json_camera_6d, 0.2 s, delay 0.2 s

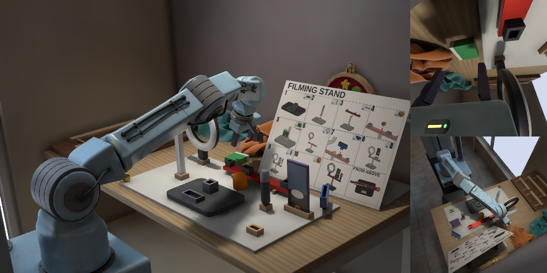R 96 17 1871, -17 79 59, -70 33 -64, 67. Base. Camera 738, -7 -94 -33
{"arm": {"position": [0.096, 0.017, 1.871], "rotation": [0.695, 0.520, -0.497, -0.699, 0.325, -0.637], "gripper": 0.067}, "base": [0.000, 0.000, 0.000]}

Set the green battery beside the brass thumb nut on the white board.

{"arm": {"position": [0.093, 0.037, 1.885], "rotation": [0.691, 0.522, -0.499, -0.703, 0.326, -0.632], "gripper": 0.067}, "base": [0.000, 0.000, 0.000]}
